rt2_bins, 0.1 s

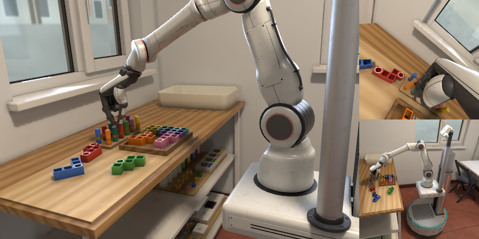R 694 -59 114, 1 -2 -100, 100 5 1, 0, tips 22 52 177, 23 81 178, 9 63 103, -14 58 92, -31 56 83. Base. Camera -63 840 426, 46 -85 -27, -89 -46 -5

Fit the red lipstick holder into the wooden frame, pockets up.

0 134 144 127 129 127 129 255 128 128 128 128 128 128 128 128 128 128 128 128 128 128 128 128 128 128
